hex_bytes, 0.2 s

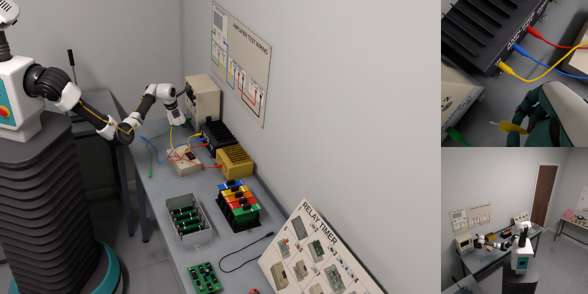R -169 1117 1778, -7 71 70, 47 64 -61, 1, tips 17 35 106, 19 57 108, 7 45 63, -10 43 56, -22 42 51. Base. Camera 1207, 2 58 81, 100 -3 0

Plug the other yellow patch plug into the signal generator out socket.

7FB8689656F69D1908FFF800800800800800800800800800800800800800800800800800800
